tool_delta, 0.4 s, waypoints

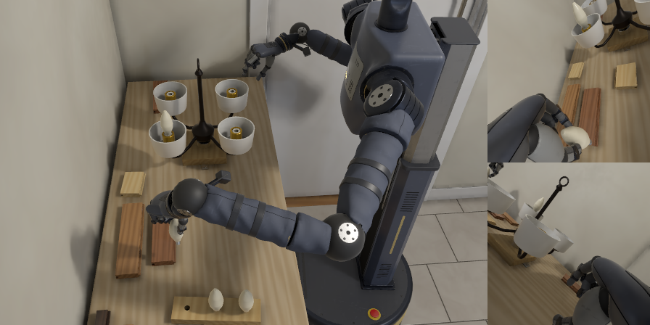R 32 932 1417, -48 85 -23, -77 -53 -36, 32, tips 15 14 124, 15 79 126, 6 44 74, -10 40 66, -21 39 60. L -160 892 715, 0 100 0, 67 0 -74, 13, tips 15 -27 124, 15 -66 125, 6 -45 63, -10 -42 56, -22 -42 51. Base. Camera 1894, 0 69 72, 100 0 0

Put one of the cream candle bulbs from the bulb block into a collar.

R500500500t500500500i500500500m500500500r500500500l500500500 L519416445500500522487t501487496i502513497m500500500r499499500l500500500 B500500500
